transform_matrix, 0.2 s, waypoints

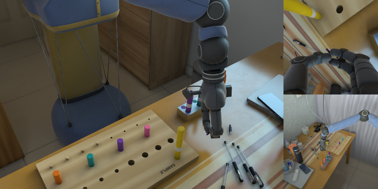R 1013 26 73, 24 -1 -97, -79 58 -20, 0, tips 0 -9 158, 15 7 159, -15 5 159. Base. Camera 1369 -461 686, -65 42 -64, 54 84 0
matrix: -0.560 -0.793 0.240 1.013 -0.818 0.575 -0.007 0.026 -0.133 -0.200 -0.971 0.073; gripper: 0.000; thumb: 0.000 -0.009 0.158; index: 0.015 0.007 0.159; middle: -0.015 0.005 0.159
base: 0.000 0.000 0.000

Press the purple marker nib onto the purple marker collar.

matrix: -0.644 -0.686 0.339 1.027 -0.730 0.683 -0.002 0.027 -0.230 -0.249 -0.941 0.085; thumb: 0.000 -0.007 0.157; index: 0.015 0.005 0.159; middle: -0.015 0.004 0.159
